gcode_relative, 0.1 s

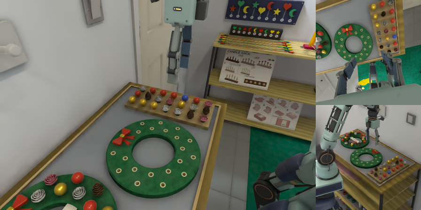R 432 207 253, 0 0 -100, 32 -95 0, 91. Base. Camera 173 592 471, 53 -61 -59, -75 -66 1

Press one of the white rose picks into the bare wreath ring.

G91 G1 X17.2 Y-10.4 Z-13.1 A0.3 B-0.4 C4.0 S50.6
